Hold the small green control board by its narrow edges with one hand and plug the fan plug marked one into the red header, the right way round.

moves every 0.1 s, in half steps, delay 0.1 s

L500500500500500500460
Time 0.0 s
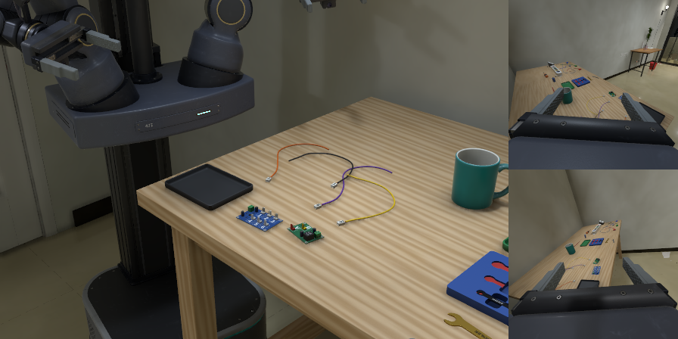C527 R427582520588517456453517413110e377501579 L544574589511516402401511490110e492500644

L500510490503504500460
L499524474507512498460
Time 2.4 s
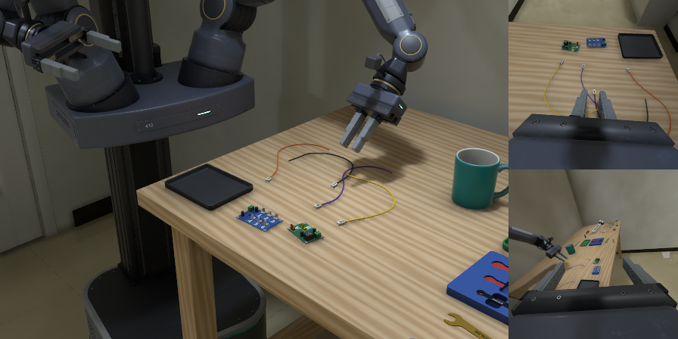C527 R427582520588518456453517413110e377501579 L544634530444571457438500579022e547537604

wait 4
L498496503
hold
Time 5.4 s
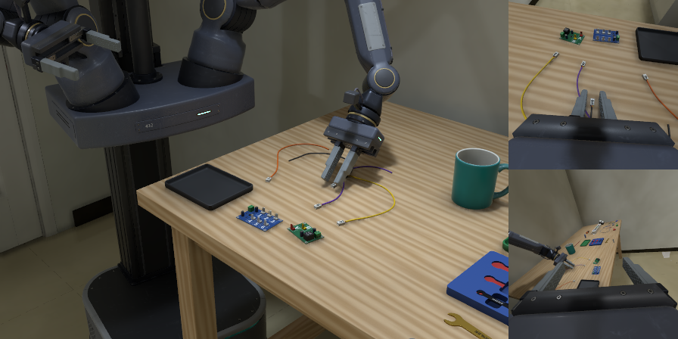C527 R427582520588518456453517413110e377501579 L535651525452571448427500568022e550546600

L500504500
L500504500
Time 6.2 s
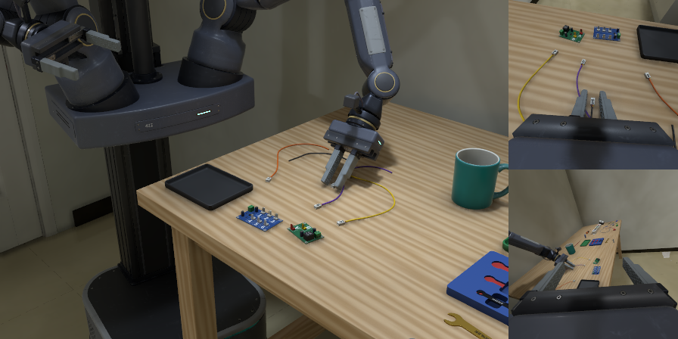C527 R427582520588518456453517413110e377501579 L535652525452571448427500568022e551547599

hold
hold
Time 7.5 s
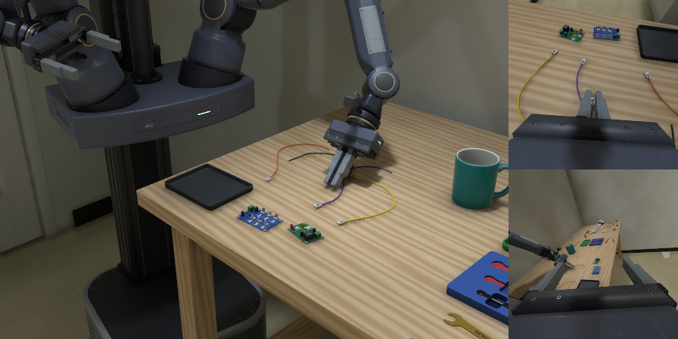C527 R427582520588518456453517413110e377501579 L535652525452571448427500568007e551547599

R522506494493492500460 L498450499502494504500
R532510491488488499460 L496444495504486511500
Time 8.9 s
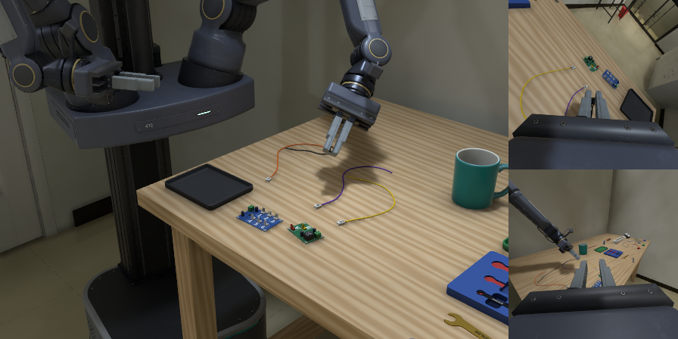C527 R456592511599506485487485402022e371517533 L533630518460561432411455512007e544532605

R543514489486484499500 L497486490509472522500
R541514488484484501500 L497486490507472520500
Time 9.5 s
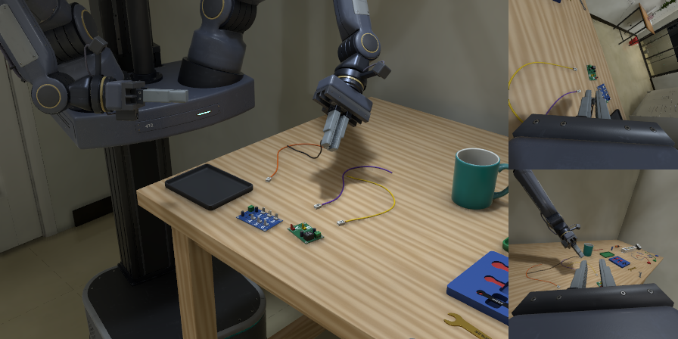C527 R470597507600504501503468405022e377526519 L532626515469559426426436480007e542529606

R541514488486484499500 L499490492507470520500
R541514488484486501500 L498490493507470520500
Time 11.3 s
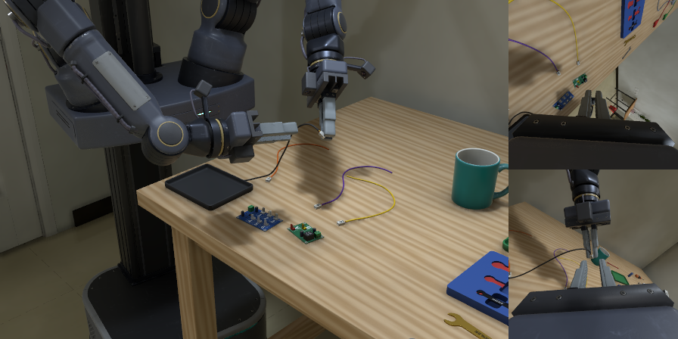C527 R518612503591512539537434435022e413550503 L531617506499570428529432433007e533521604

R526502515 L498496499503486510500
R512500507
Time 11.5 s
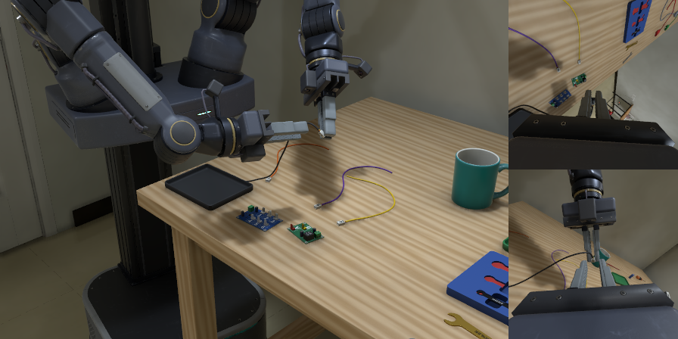C527 R521612504591512539537434435022e415551503 L531616505500571429535434434007e532521604

L497496500
L497498500500500500500
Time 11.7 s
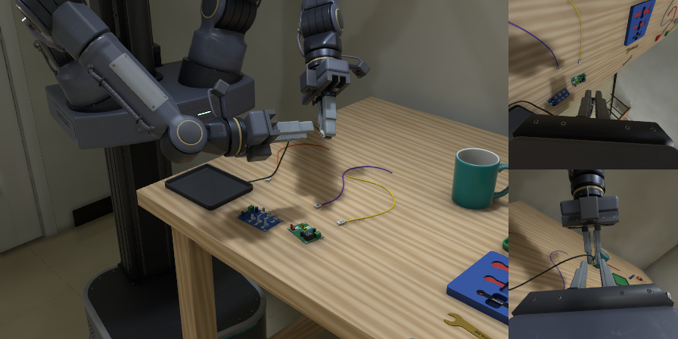C527 R522612504591512539537434435022e416551503 L531616505500571429536434434007e531521604

hold
hold
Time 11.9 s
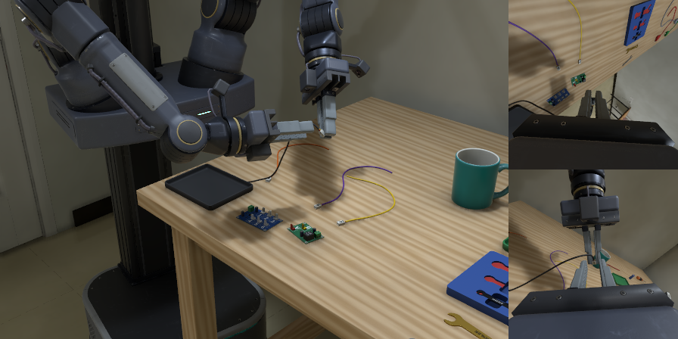C527 R522612504591512539537434435022e416551503 L531616505500571429536434434007e531521604

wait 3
R498496503
hold
hold
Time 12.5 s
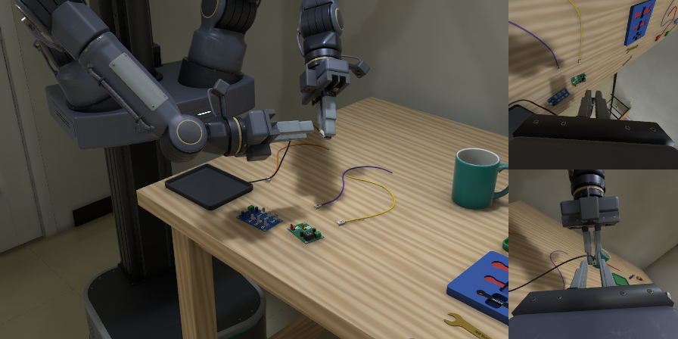C527 R522612505591512539537434434022e415551503 L531616505500571429536434434007e531521604

hold
R514502508500500500494
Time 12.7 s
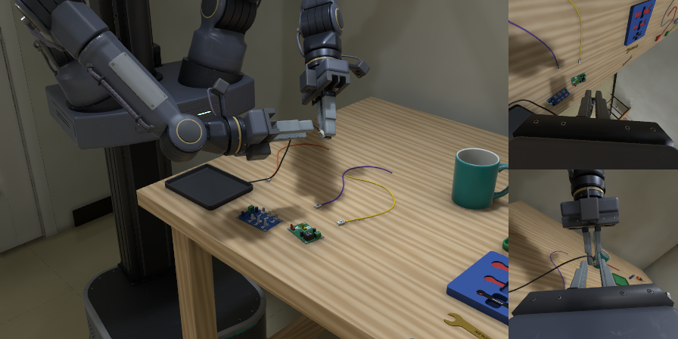C527 R522612505591512539537434434022e415551503 L531616505500571429536434434007e531521604

R529504514
R529504514
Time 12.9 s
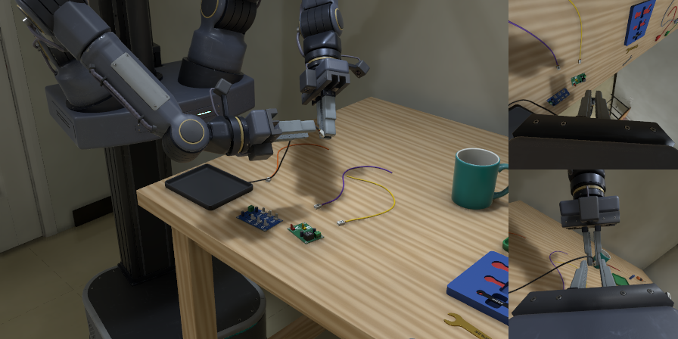C527 R525612506591512539537434435022e418552503 L531616505500571429536434434007e531521604

R518502509
R509498504
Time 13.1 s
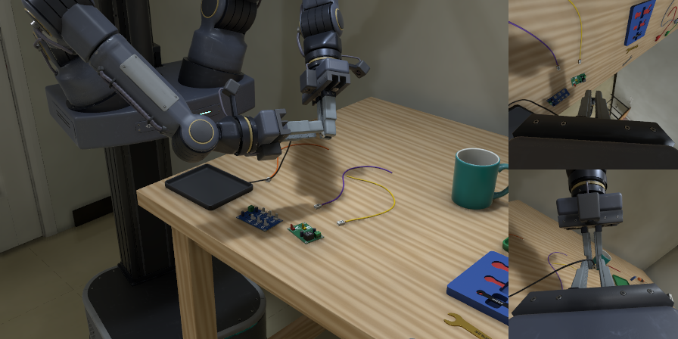C527 R527613507591512539537434435016e419553504 L531616505500571429536434434007e531521604

hold
hold
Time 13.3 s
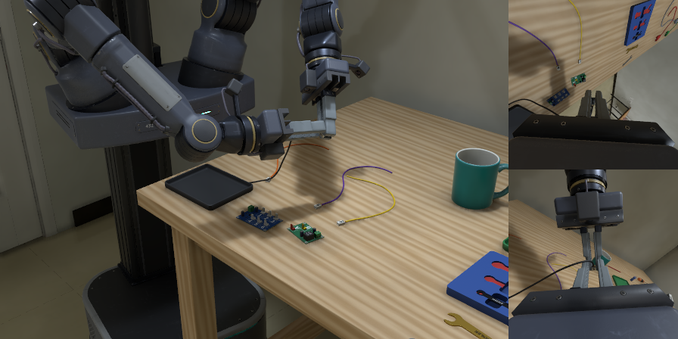C527 R528613507591512539537434434016e420553504 L531616505500571429536434434007e531521604

R499500502500502500484
hold
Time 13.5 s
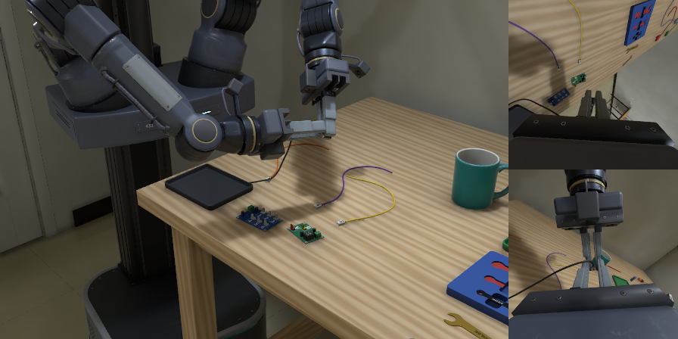C527 R528613507591512539536434434008e419553504 L531616505500571429536434434007e531521604

hold
hold
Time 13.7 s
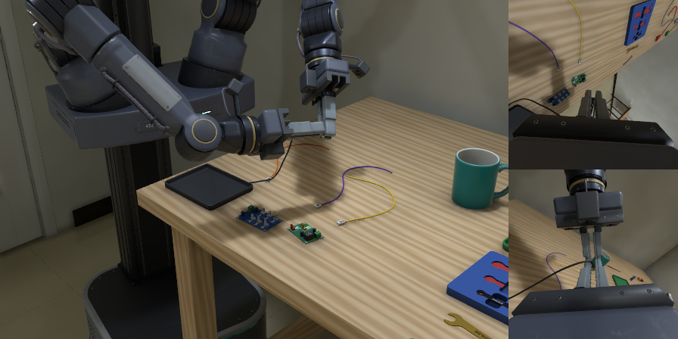C527 R528613507592512539536434434007e419553504 L531616505500571429536434434007e532521604

hold
hold
L499498502500500500515
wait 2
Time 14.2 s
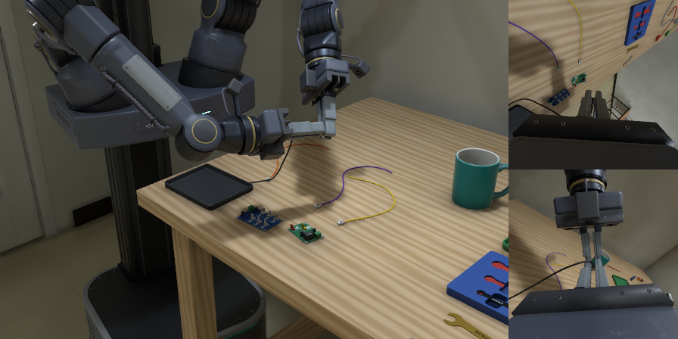C527 R528613507592512538536434434007e419553504 L531616505500571430536434434016e532521604

hold
hold
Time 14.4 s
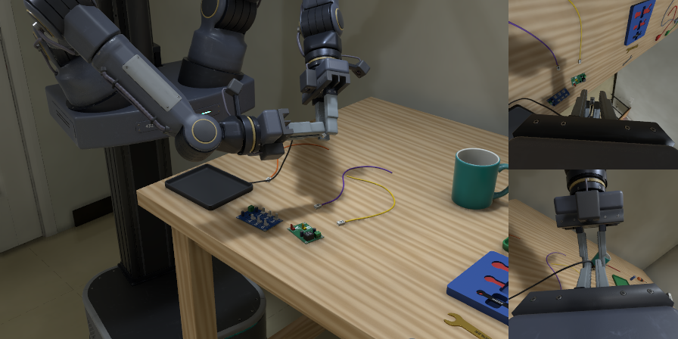C527 R528613507592512538536434434007e419553504 L531616505500571430536434434022e532521604

hold
L498494509
L500484517
L500468533
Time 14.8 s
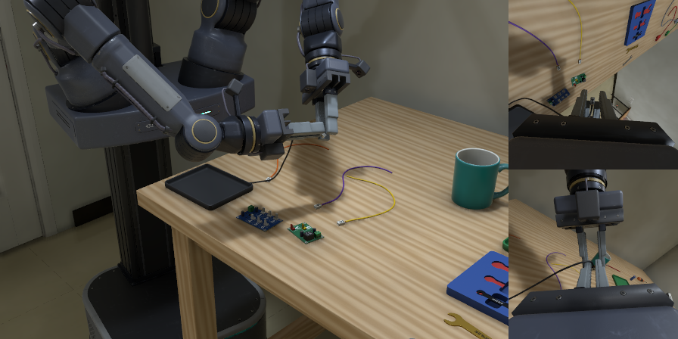C527 R528613507592512538536434434007e419553504 L531615506500571430536434434022e533520606

L501454548
R485496496 L499460542502500501540
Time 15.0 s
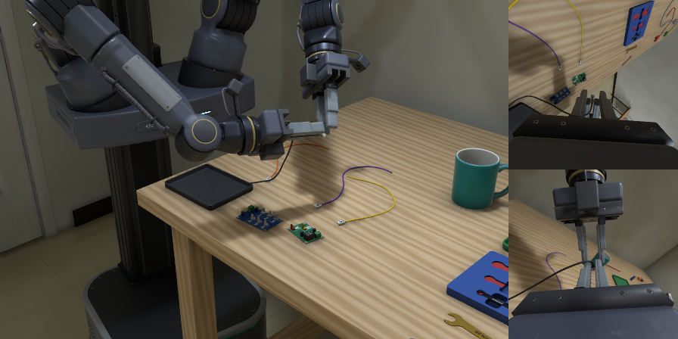C527 R528613507592512538536434434007e419553504 L531612510500571430536434434022e534519614

R462494487 L494486511508500503540
R446498469505500506500 L490512480515498506540
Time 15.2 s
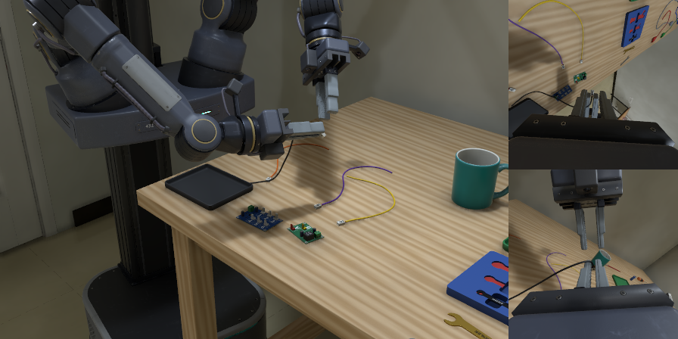C527 R525613506592512538536434434007e417552503 L531608513499572431537436433022e536520617

R439510455511502518500 L488524466520498510540
R446518452514504528500 L486526465522498511540
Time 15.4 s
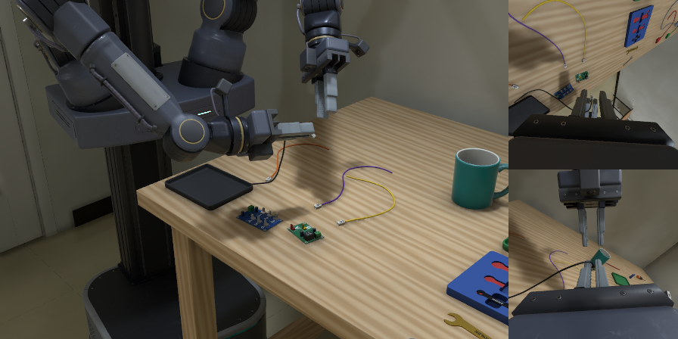C527 R520613502591514538538437432007e414550503 L531610511498576435539441430032e539524613

R453522453516506532500 L488526466523498510540
R461522456516506532500 L486524465523498510530
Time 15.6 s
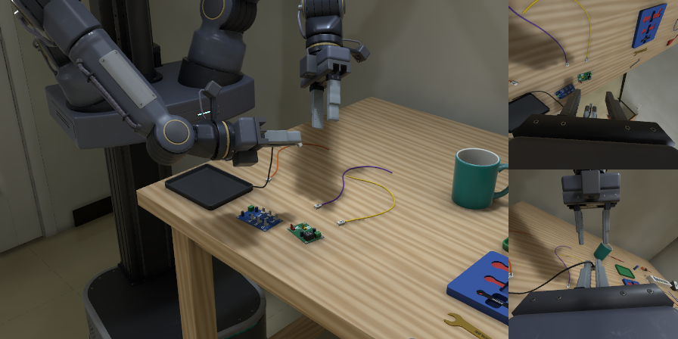C527 R513616496590524537544448427007e413547504 L529614506495582443542450424068e541528608

R462524457518504533500 L486524465523498510500
R464524458517504530500 L486526465523498510500
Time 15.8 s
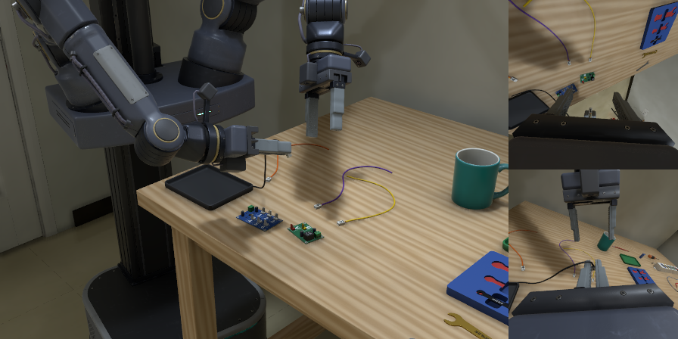C527 R510618492588530537547456424007e414546505 L528616503493586449544456421084e542532602

R464524458517506530500 L486528465523498510500
R464524461516506532500 L486532465523498510500
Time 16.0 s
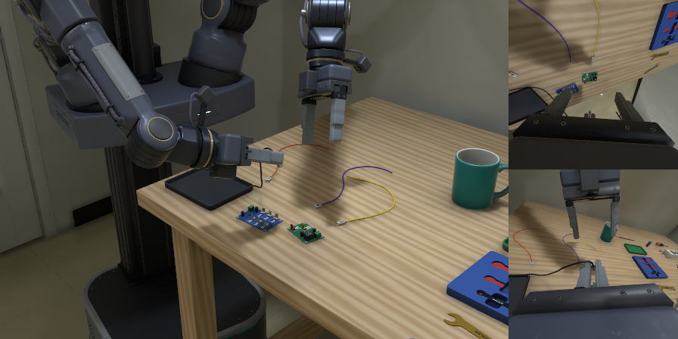C527 R506621488585537538551467420007e415546506 L527619499490589456546465418084e542537595

R464524461516506532500 L488534466523496510500
R464522461516506532500 L488540466522496511500
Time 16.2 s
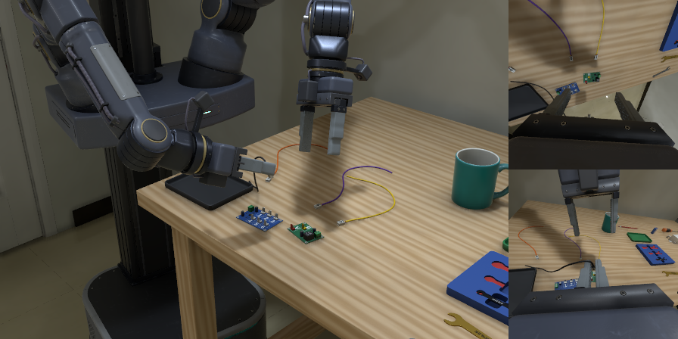C527 R502623483581544539552478418007e417546506 L525622495487593464547474416084e541542588

R466520465514504528500 L485544466520498510500
R473516472512504524500 L487544468521498508500
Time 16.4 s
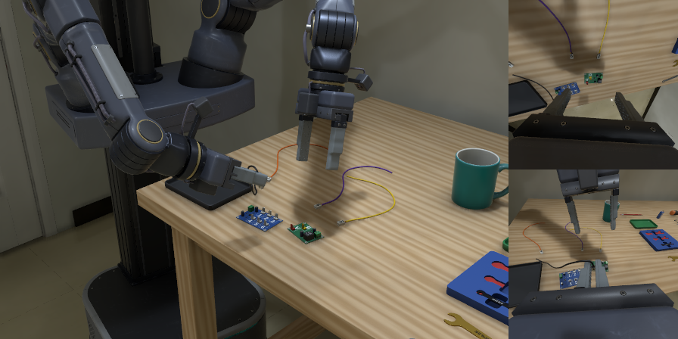C527 R498626478575552541552491415007e419547506 L523628490483595474550485414084e540548581

R480514480510504517500 L488540469520498507500
R487508488506502509500 L491534476517498508500
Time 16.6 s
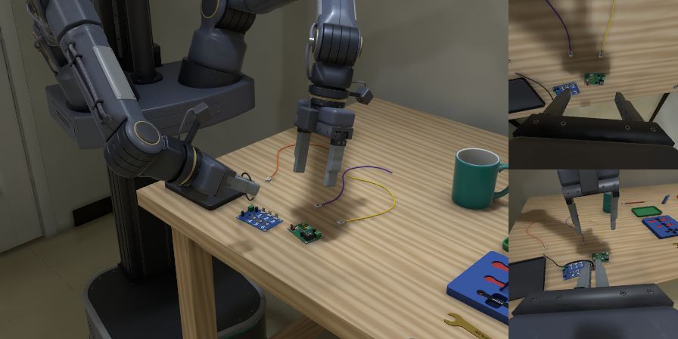C527 R496628476573555542552497414007e420549506 L522632488481596479550491414084e537554574

R492502494502500504500 L493528482512498507500
L496516489508500503500
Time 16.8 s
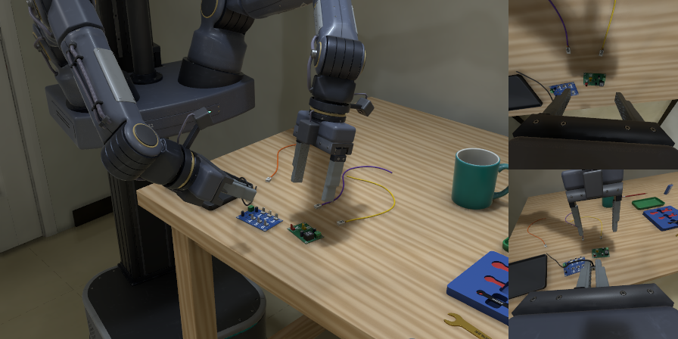C527 R495628475571556542551500414007e420550505 L522635485478596485551498414084e534559570

hold
hold
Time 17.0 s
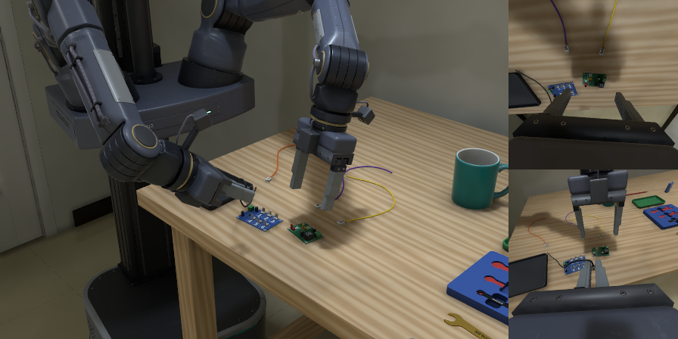C527 R495628475571556543551500414007e420550505 L521637484478597487551501414084e533561568

hold
R500498503
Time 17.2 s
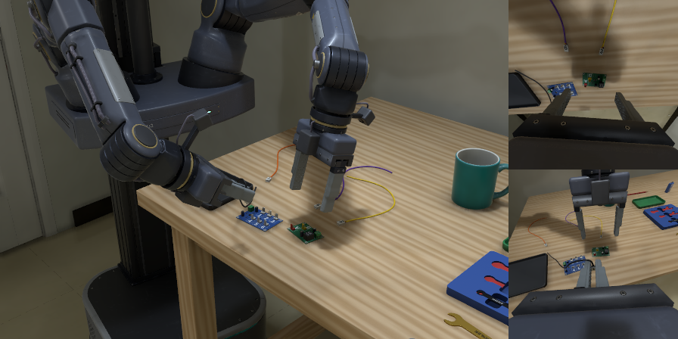C527 R495628475571556542551500414007e420550505 L521637484478597487551500414084e533561568

hold
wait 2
L499518502500500500492
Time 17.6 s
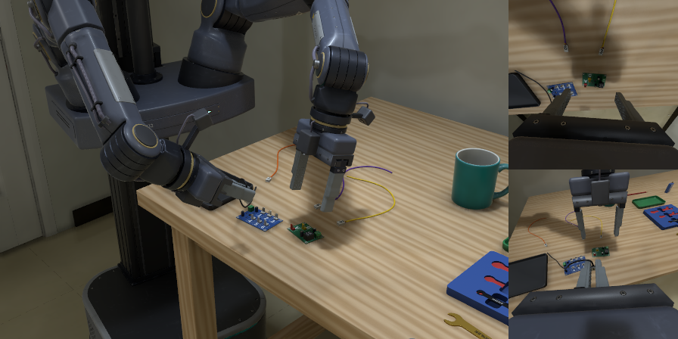C527 R495628475571556542551500414007e420550505 L521637484478597487551500414084e533561568

L500538500
L500560500
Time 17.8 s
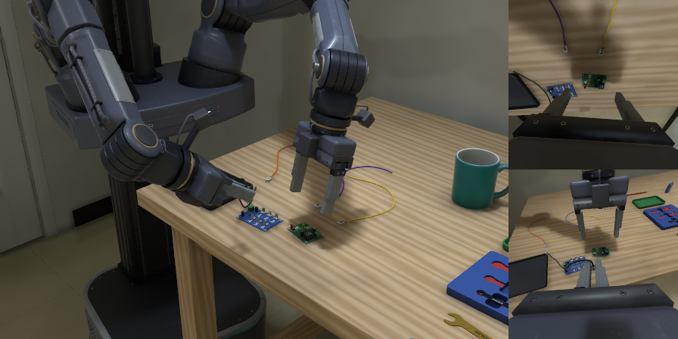C527 R495628475571556542551500414007e420550505 L521642484478597487551500414078e533563567

L500566500
L498556503
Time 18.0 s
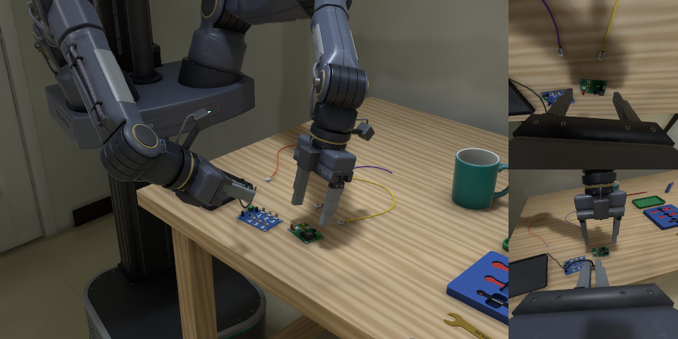C527 R495628475571556542551500414007e420550505 L521648484478597488551501414076e533567566

L500538503
L500518503
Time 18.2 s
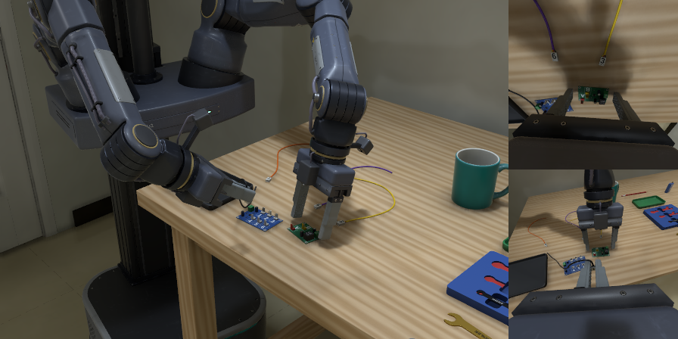C527 R495628475571556542551500414007e420550505 L521653484478597487551500414076e534570566

hold
hold
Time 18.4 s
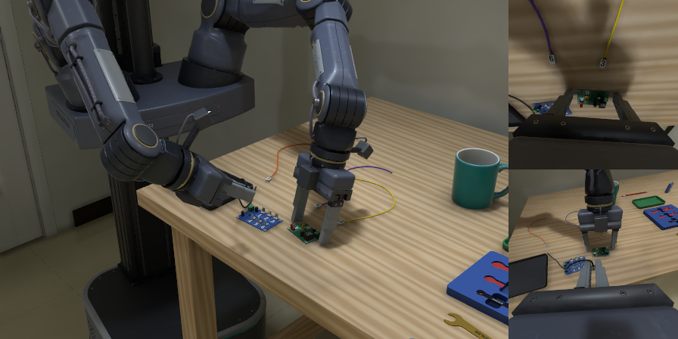C527 R495628475571556542551500414007e420550505 L521653484478597487551500414076e534570566

L499500502500498500460
L499500502500498500460
L499500502500500500460
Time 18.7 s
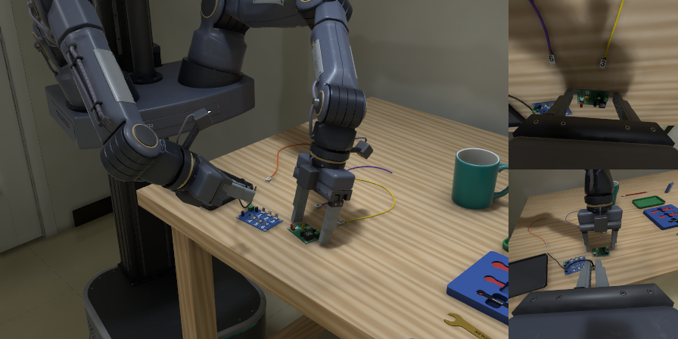C527 R495628475571556542551500414007e420550505 L521653484478597487551500414076e534570566

hold
L498500503500500500460
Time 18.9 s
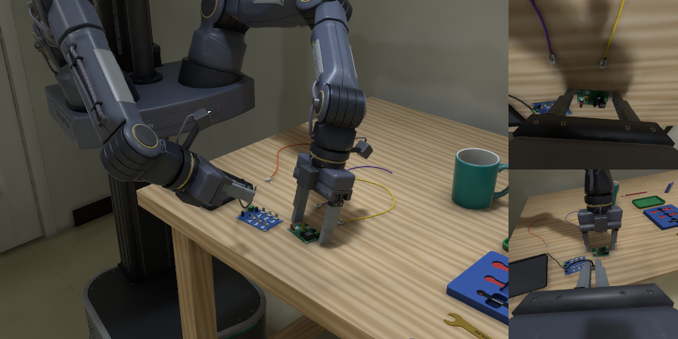C527 R495628475571556542551500414007e420550505 L522653484478597487551500414061e534570566

L496500505500500500490
L498500503500500500490
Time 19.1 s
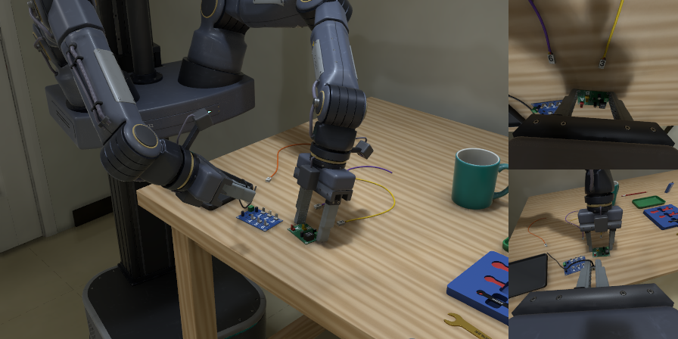C527 R495628475571556542551500414007e420550505 L521653484478597487551500414059e534570566

L499500502500500500490
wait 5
R511508508
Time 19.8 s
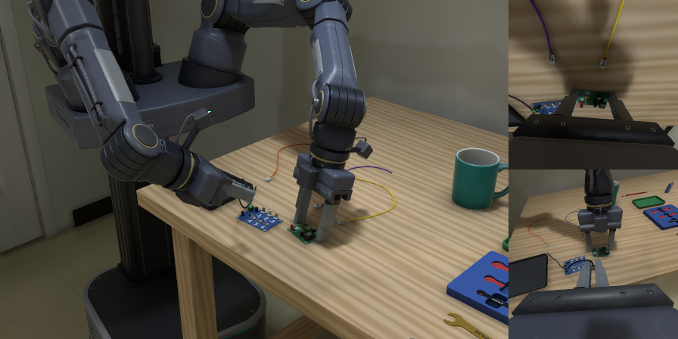C527 R495628475571556542551500414007e420550505 L521653484478597487551500414059e534570566

R525518516
R539526524
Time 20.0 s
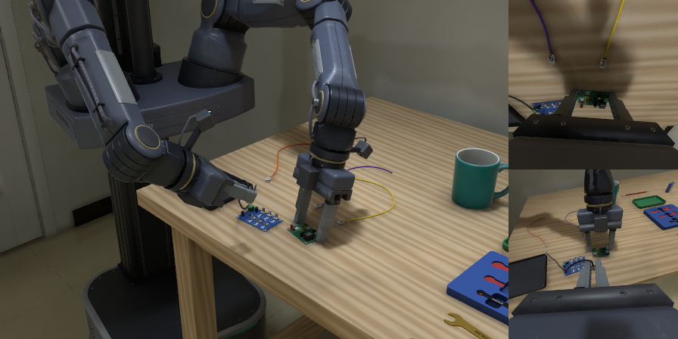C527 R498631477571556543552500414007e422551505 L521653484478597487551500414059e534570566

R546532529
R549538531
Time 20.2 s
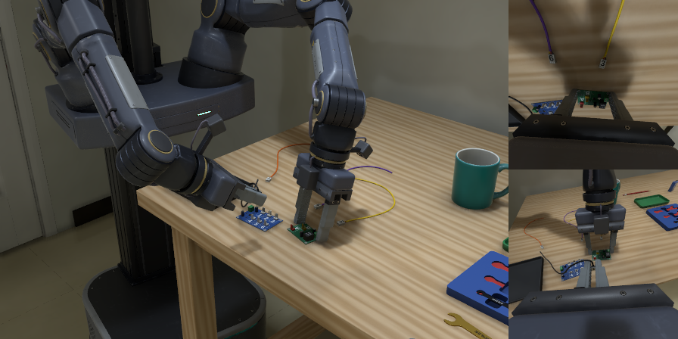C527 R502634479571556543552500414007e425553505 L521653484478597487551500414059e534570566

R546538529
R540536527
